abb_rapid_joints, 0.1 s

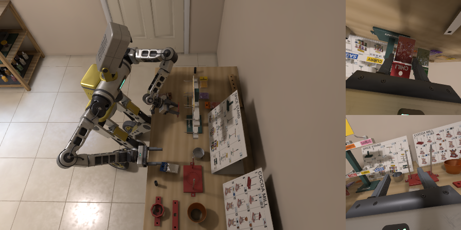R joints 46 95 -83 128 -72 -37 -33, 448 -320 150, 96 29 0, 29 -96 0, 72. L joints 105 4 -116 117 53 -98 135, 439 33 107, 77 26 -59, -32 95 0, 49. Torso joints 281. Base. Camera 720 -801 1402, -19 51 -84, 95 30 -4
T_ROB_R: MoveAbsJ [46.4,95.1,-82.6,128.2,-71.9,-36.7,-33.5], vmax, fine, tool0;
T_ROB_R: g_MoveTo 72.3;
T_ROB_L: MoveAbsJ [105.5,4.4,-115.7,117.0,52.7,-98.4,134.8], vmax, fine, tool0;
T_ROB_L: g_MoveTo 49.3;
Set_torso [281.3];
Set_base [0.0,0.0,0.0];

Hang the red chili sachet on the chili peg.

T_ROB_R: MoveAbsJ [46.4,95.1,-82.6,128.2,-71.9,-36.7,-33.3], vmax, fine, tool0;
T_ROB_L: MoveAbsJ [105.1,2.2,-118.4,114.2,48.8,-99.4,135.5], vmax, fine, tool0;
T_ROB_L: g_MoveTo 47.6;
Set_base [0.0,0.1,0.0];
